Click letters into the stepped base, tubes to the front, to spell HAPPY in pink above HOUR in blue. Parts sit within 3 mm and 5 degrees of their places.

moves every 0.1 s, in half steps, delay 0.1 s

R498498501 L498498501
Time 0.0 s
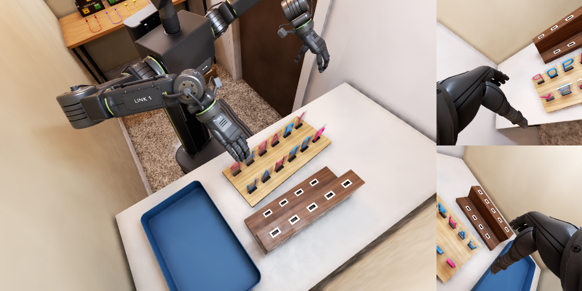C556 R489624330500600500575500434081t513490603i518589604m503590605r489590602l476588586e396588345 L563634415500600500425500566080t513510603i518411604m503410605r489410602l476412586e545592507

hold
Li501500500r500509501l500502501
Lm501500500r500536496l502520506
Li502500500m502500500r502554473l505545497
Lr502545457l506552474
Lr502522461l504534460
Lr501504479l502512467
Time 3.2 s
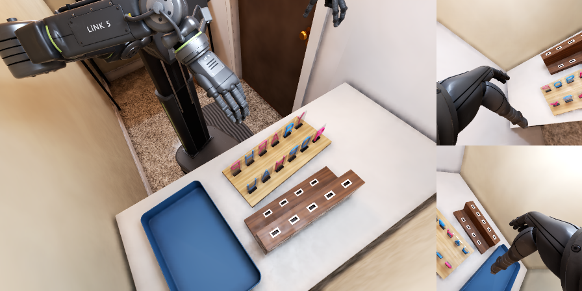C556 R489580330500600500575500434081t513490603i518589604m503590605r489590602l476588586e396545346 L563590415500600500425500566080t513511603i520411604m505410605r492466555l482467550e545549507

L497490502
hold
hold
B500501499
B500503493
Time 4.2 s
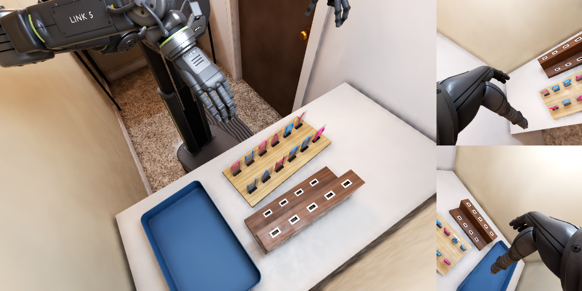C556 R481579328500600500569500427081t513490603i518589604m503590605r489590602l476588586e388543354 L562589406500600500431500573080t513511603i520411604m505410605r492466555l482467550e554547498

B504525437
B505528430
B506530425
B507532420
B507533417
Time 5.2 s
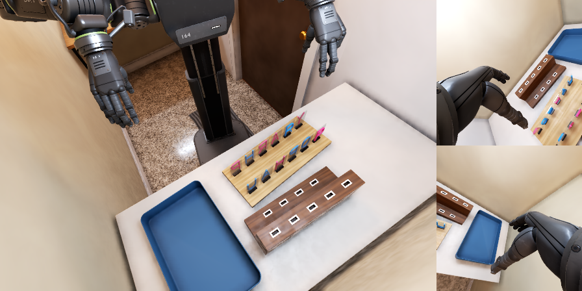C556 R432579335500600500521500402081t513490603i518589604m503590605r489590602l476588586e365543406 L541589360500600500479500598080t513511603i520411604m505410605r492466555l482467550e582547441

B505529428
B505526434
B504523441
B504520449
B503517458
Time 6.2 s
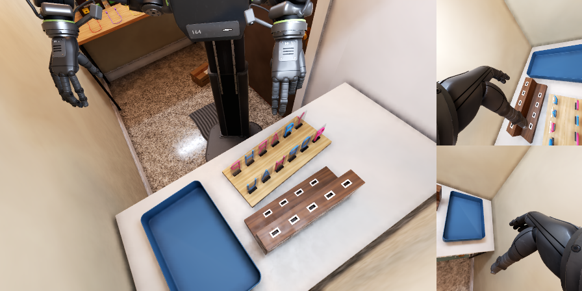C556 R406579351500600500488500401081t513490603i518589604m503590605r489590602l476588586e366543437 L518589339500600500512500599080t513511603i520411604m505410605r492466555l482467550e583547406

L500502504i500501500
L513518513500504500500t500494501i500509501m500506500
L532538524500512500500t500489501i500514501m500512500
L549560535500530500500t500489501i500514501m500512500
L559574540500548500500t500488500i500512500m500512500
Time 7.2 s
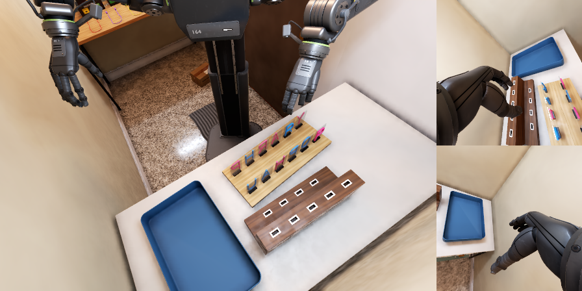C556 R406579351500600500488500401081t513490603i518589604m503590605r489590602l476588586e366543436 L534612350500600500563500578043t513489605i520433606m505433605r492466555l482467550e601569421

L555582541500574500500t500499500i500501500m500502500r499500500l500501500
L556582540500574500500t501491499i500505499m500505499r500500499l500500499
L556582540500576500500t500503500i500498500m500499500r500500501l500500501
L555582541500576500500
L555582541500576500500
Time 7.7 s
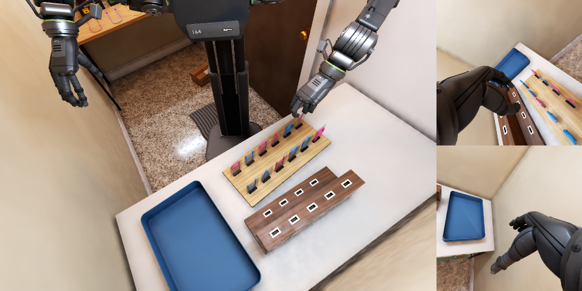C556 R406579351500600500488500401081t513490603i518589604m503590605r489590602l476588586e366543436 L546630358500600500594500534036t513485604i520436605m505435605r492466556l482467550e605577428

L555582541500576500500
L555582541500576500500
L552582540500576500500
L552582540499576498500
L554582539499574498500
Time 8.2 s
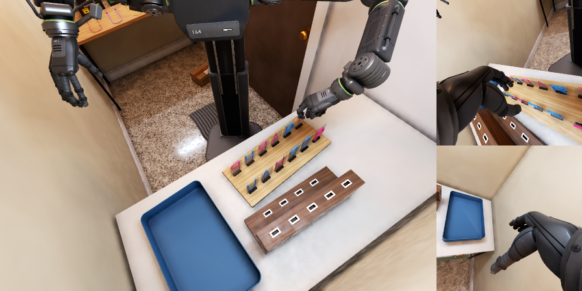C556 R406579351500600500488500401081t513490603i518589604m503590605r489590602l476588586e366543436 L557646366500600501599501485039t512487604i520435605m505435605r492466556l482467550e603580424

L554582539499574498500e484508456
L554582539500574500500
L552584540500574500500
L553588542500570500500
L556590543499562498500
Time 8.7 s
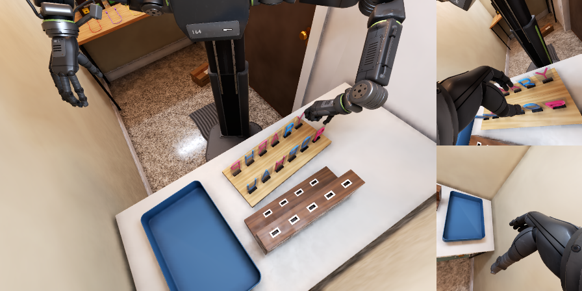C556 R406579351500600500488500401081t513490603i518589604m503590605r489590602l476588586e366543436 L568664374500600501577501436039t512487604i520435605m505435605r492466556l482467550e600583416

L552586540499544498500
L543576534499524498500
L528552522e490516485
hold
L503506505
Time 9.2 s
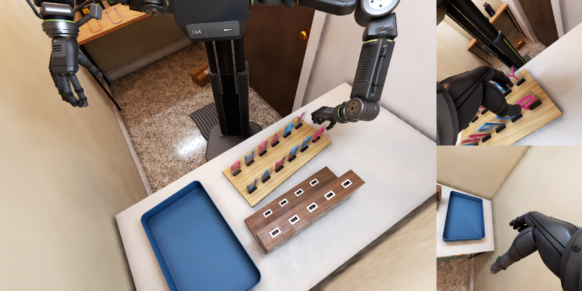C556 R406579351500600500488500401081t513490603i518589604m503590605r489590602l476588586e366543436 L578680380500600501559501419039t512487604i520435605m505435605r492466556l482467550e597587413

hold
hold
hold
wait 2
L498496501
hold
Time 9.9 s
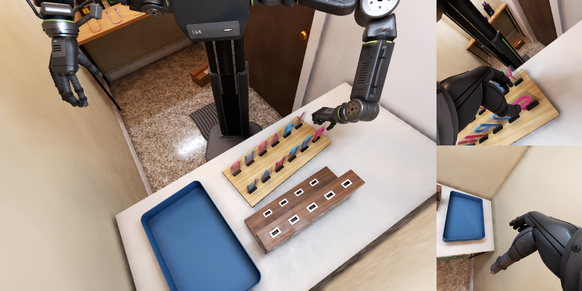C556 R406579351500600500488500401081t513490603i518589604m503590605r489590602l476588586e366543436 L578680380500600500559500419039t512487604i520435605m505435605r492466556l482467550e598587413

hold
hold
L499518503t500497500i500502500m500502500
L499538503t500495500i500505500m500504500
L499552503m500504500
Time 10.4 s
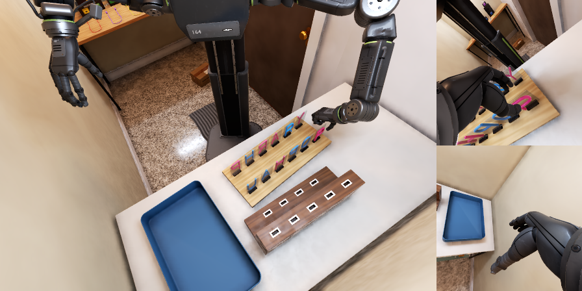C556 R406579351500600500488500401081t513490603i518589604m503590605r489590602l476588586e366543436 L578683381500600500559500419035t513485604i520437605m505436605r492466556l482467550e597588412

L500550500t500496500i500504500m500504500
L500536500t500496500i500504500m500504500
L499520503i500504500m500504500
L499508503t500496500i500504500m500504500
Lt500496500i500504500m500504500
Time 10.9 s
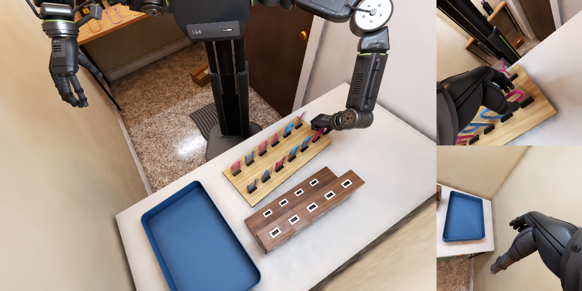C556 R406579351500600500488500401081t513490603i518589604m503590605r489590602l476588586e366543436 L578690380500600500559500419022t513479604i520444605m505443605r492466556l482467550e594592409

Lt500496500i500504500m500504500
Lt500496500i500504500m500504500
Lt500496500i500504500m500504500
Lt500496500i500504500m500504500
L499498503t500496500i500504500m500504500
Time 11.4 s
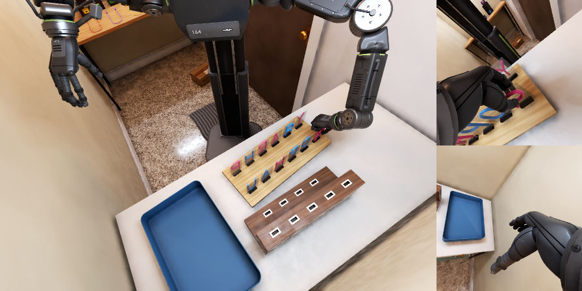C556 R406579351500600500488500401081t513490603i518589604m503590605r489590602l476588586e366543436 L578690380500600500559500419012t513473604i520449605m505449605r492466556l482467550e594592409

L499494503t500496500i500504500m500504500
L499470503t500496500i500505500m500504500
L498442497500498500500t500496500i500505500m500504500
L493422471501488502500t500496500i500505500m500504500
L489418445501476502500t500501500i500500499
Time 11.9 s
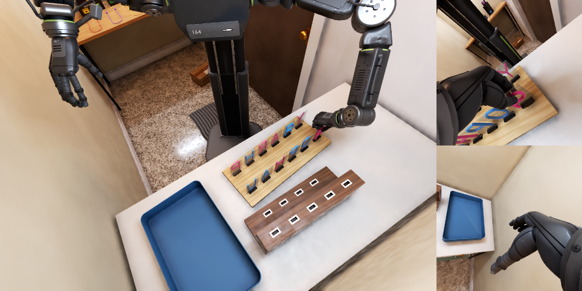C556 R406579351500600500488500401081t513490603i518589604m503590605r489590602l476588586e366543436 L577681378500600500561500421002t513469605i520455606m505454606r492466556l482467550e596589412

L483432430502454503500t502482493i498509496m499508496r500500498l501500499
L480448428502436503500t505465479i496517491m499515490l501500498
L477464434502424503500t508456466i494523487m498520485r500500497
L477470439502418503500t508458468i494523486m499520485l501500498
L477472441502416503500t507460469i495525485r500500498l500500498
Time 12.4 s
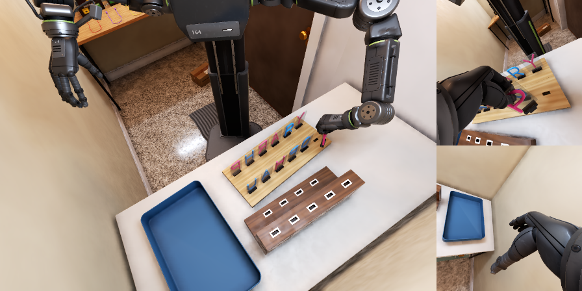C556 R406579350500600500488501401081t513490603i518589604m503590605r489590602l476588586e366543436 L573672364498600502588503453000t514465603i520455605m505456604r492466553l483467548e596588411

L475474442500416504500r500500498
L474474441500416504500r500500498l500500498
L474476441499416506500
L472476442499416506500r500500498l500500498
L472476442497416507500
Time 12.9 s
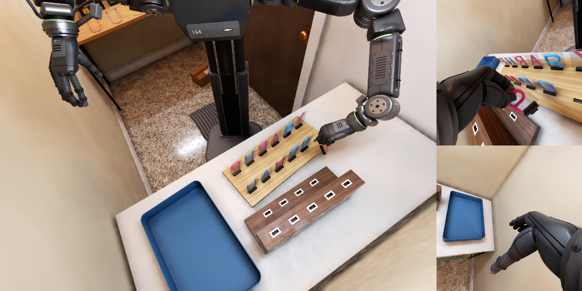C556 R406579351500600500488500401081t513490603i518589604m503590605r489590602l476588586e366543436 L568667351494600500599506513000t514465603i520455605m505456604r492466551l482467546e598587415

L472476442496416505500
L472476442496416505500t506461470r500499498l500499498
L470478443495416503500
L470478443495418503500
L473480451495428503500
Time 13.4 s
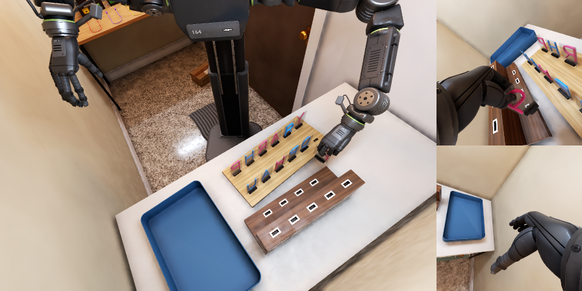C556 R406579351500600500488500401081t513490603i518589604m503590605r489590602l476588586e366543436 L563663338493600495574508567000t514465603i520455605m505456604r492466548l482466543e600584417

L476482459494442502500i494526484r500499499l500499499e488472474
L478484466496450500500e483464470
L481486470497454502500e479464468
Re502500496 L479484471497456502500e484486475
Re502504496 L481486470497454502500e490516485
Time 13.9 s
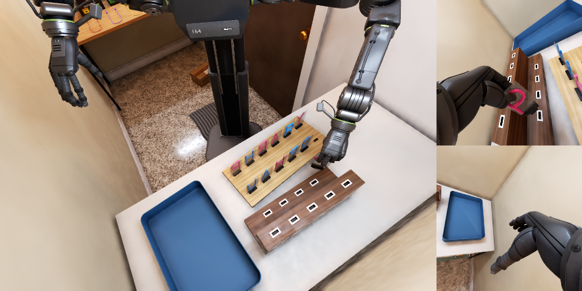C556 R406579351500600500488500401081t513490603i518589604m503590605r489590602l476588586e366543436 L558660330495599491543511590000t514465603i520455605m505456604r492465547l482465543e597578412

L481486467496452500500
L483484459494440502500
L478480450493430500500
L474478441493422500500
L471478436493418500500
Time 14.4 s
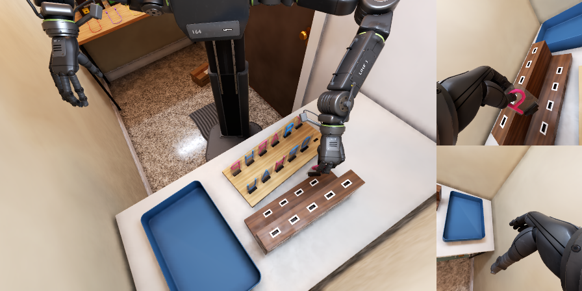C556 R406579351500600500488500401081t513490603i518589604m503590605r489590602l476588586e366543436 L554657320500599487501513599000t514465603i520455605m505456604r492465547l482465542e593584406

L467478431494418499500t505461471r499499499e422512415
L469478425493420497500e402510406
L471480419495438496500
L479484416496462498500
L488490437
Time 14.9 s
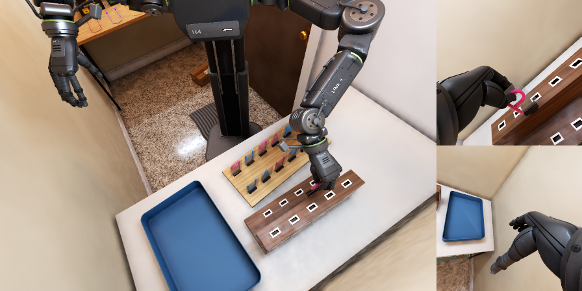C556 R406579350500600500488500401081t513490603i518589604m503590605r489590602l476588586e366543436 L548653302508599485452517586000t513465603i520455605m505456604r491464547l482465542e576587390

hold
L501496490
hold
hold
hold
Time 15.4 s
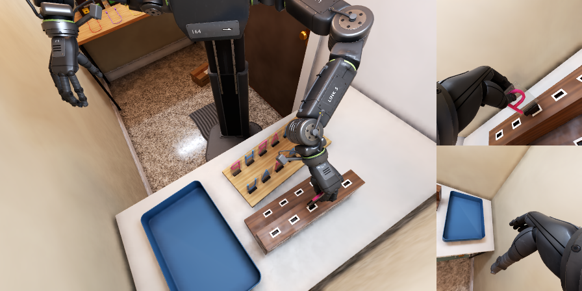C556 R406579351500600500488500401081t513490603i518589604m503590605r489590602l476588586e366543437 L548652299508598485451517586000t513465603i520455605m505456604r491464547l482465542e572587387

L498504501491506494500
L499508503485512488500
L499514503486512490500
L502518503491508494500
L502518503
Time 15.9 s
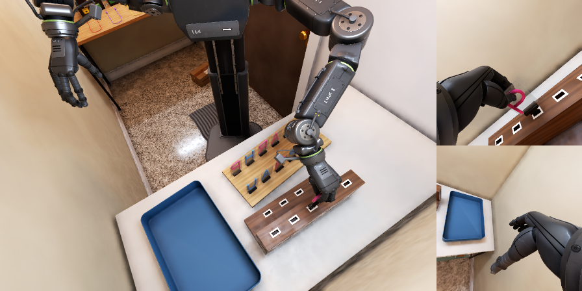C556 R406579351500600500488500401081t513490603i518589604m503590605r489590602l476588586e366543437 L548654299513597478458526587000t513465603i520455605m505456604r491464547l482465542e572589388

L501514502
L499508503
L499506503
L499508503t505462472m498521485
L499508503
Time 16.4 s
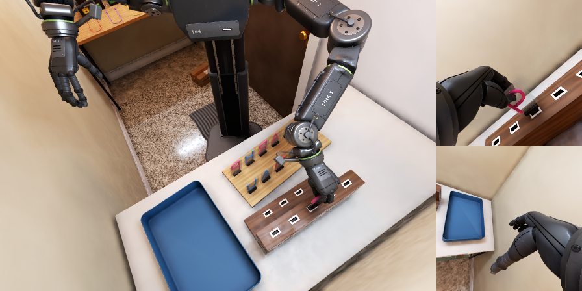C556 R406579351500600500488500401081t513490603i518589604m503590605r489590602l476588586e366543437 L548657299513596477458526587000t513465603i520455605m505456604r491464547l482465542e572591388

hold
hold
hold
hold
L501516502
L501532502e483514492
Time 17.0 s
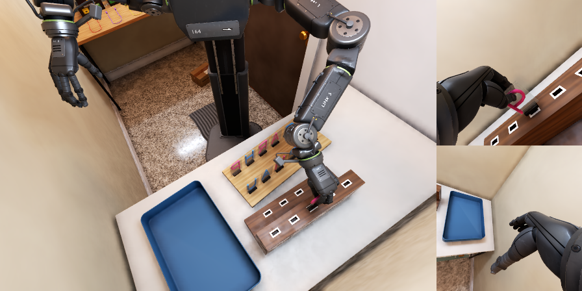C556 R406579351500600500488500401081t513490603i518589604m503590605r489590602l476588586e366543437 L548658299513596477458526587000t513465603i520455605m505456604r491464547l482465542e571591388

L500540504
L500536504
L502534503t508460469i494524486m498520486
L503532501
L502522499
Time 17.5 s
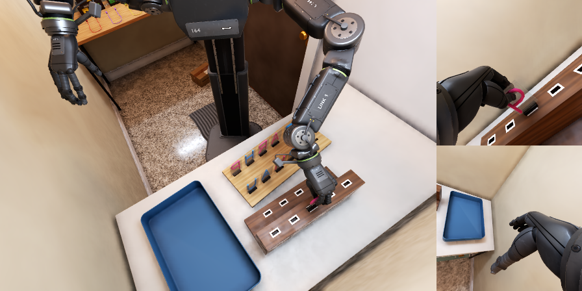C556 R405578352500600500488500401081t513490603i518589604m503590605r489590602l476588586e366543436 L548661299513596476458528586000t514463602i520454606m505454604r491464547l482465542e570593387

L502510499
L502500499
L502494499
L502492499
hold
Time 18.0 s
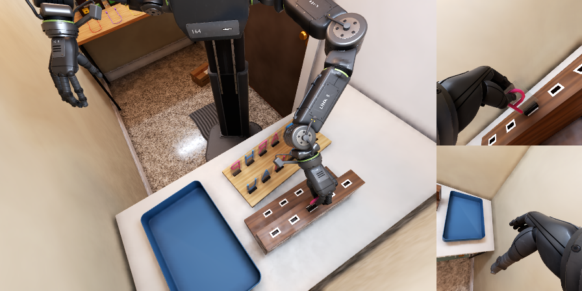C556 R406579350500600500488501401081t513490603i518589604m503590605r489590602l476588586e366543436 L548660299513596477458526587000t514464603i520455605m505455604r491464547l482465542e571592387

hold
hold
L500492500
L500490500
hold
hold
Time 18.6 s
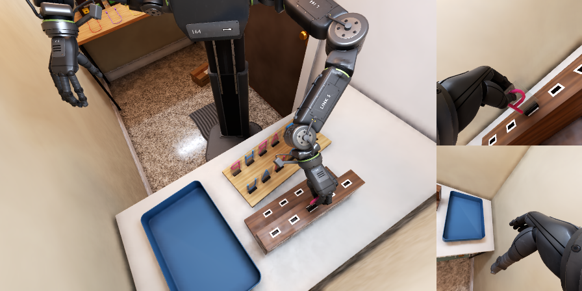C556 R406579350500600500488500401081t513490603i518589604m503590605r489590602l476588586e366543436 L548660299513597477458526587000t514465603i520455605m505455604r491464547l482465542e571592387

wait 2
Le504520507
Le508534512
Le508546516
Lt507460468i494524486e504550517
L500494500t503472484i496515493m499513492e500544514
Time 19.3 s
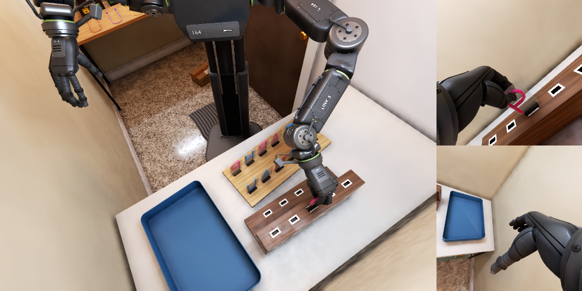C556 R406579350500600500488500401081t513490603i518589604m503590605r489590602l476588586e366544437 L548660299513597477458526587000t514465603i520455605m505455604r491464547l482465542e572598390

L501498502t500495498i499503499m500502499e497532509
L501502502t500501500i500499500m500499500
Lt500501500i499498500m500498500
Lt500501500i499498500m500498500
L499502503t500501500i500497500m500498500
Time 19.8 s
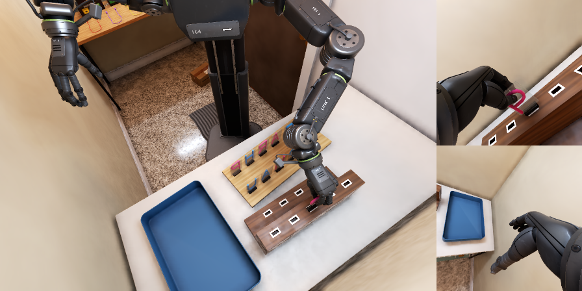C556 R406579351500600500488500401081t513490603i518589604m503590605r489590602l476588586e366543436 L548660299513596477458526587002t514468604i521453606m505454605r491464547l482465542e572602391

L498490504t500507500i499492500m500493500r500501502l500501502
L499462506t499515500i500488499m500487500r500501503
L499442517501504502500t499519501i500484500m500483501r500502506l501502505
L500446548501514502500t499513501r500500504l500500503
L502470577501530502500m500493500r500500502l500500502
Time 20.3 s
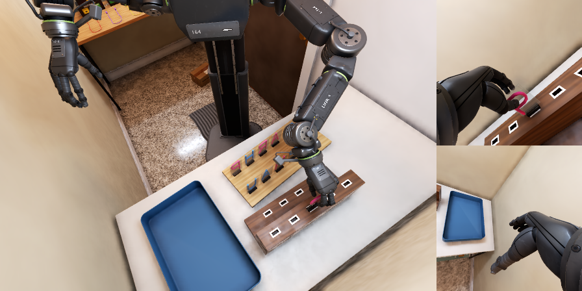C556 R406579350500600500488501401081t513490603i518589604m503590605r489590602l476588586e366543437 L548655300512597477459526587032t513483604i520438605m505439605r491466551l482467546e577600393

L503496590504550502500r500500502l500500501
L504512588507566503500l501500501
L504518581508576502500
L504522576508580502500r500500502l500500501e560464564
L503522574508582502500l500500501
